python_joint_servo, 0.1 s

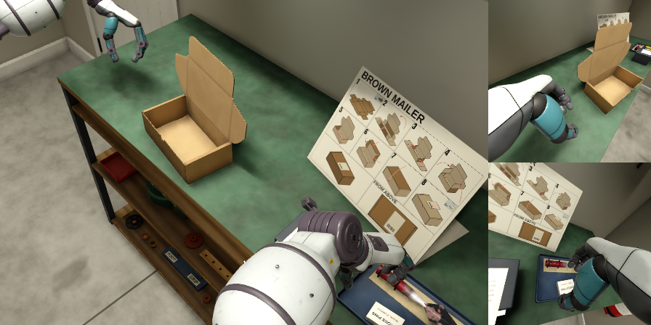R joints 98 73 -88 84 57 -53 53, 773 -645 977, 2 -1 -100, 88 -48 2, 68, tips 22 13 153, 30 102 154, 6 103 154. L joints 78 39 -38 62 86 -84 -8, 836 317 997, -38 -36 -85, -86 48 18, 37, tips 21 -29 153, 30 -87 154, 6 -87 154. Torso joints 501. Base. Camera 243 -848 1866, 46 50 -73, 73 -69 -1
right.servo_j([1.708, 1.268, -1.532, 1.465, 1.002, -0.924, 0.919])
right.gripper.move(0.068)
right.move_thumb(0.022, 0.013, 0.153)
right.move_index(0.030, 0.102, 0.154)
right.move_middle(0.006, 0.103, 0.154)
left.servo_j([1.356, 0.675, -0.655, 1.075, 1.503, -1.463, -0.137])
left.gripper.move(0.037)
left.move_thumb(0.021, -0.029, 0.153)
left.move_index(0.030, -0.087, 0.154)
left.move_middle(0.006, -0.087, 0.154)
torso.move(0.501)
base.move(0.000, 0.000, 0.000)

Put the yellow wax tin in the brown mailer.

right.servo_j([1.724, 1.253, -1.553, 1.365, 0.965, -0.981, 1.041])
right.gripper.move(0.069)
left.servo_j([1.358, 0.676, -0.654, 1.079, 1.503, -1.464, -0.138])
left.move_thumb(0.021, -0.030, 0.153)
torso.move(0.500)
